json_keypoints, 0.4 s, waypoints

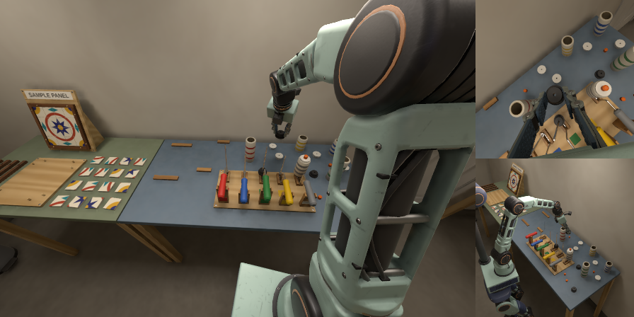R 608 84 256, 42 -13 -90, -29 -96 0, 35. Base. Camera -1 152 675, 68 14 -72, 21 -98 0
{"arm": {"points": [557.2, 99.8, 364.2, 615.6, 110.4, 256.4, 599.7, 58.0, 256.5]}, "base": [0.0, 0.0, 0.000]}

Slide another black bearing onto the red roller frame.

{"arm": {"points": [520.6, 193.6, 377.3, 569.5, 223.7, 269.7, 576.0, 180.3, 269.5]}, "base": [-0.2, -0.2, 0.000]}
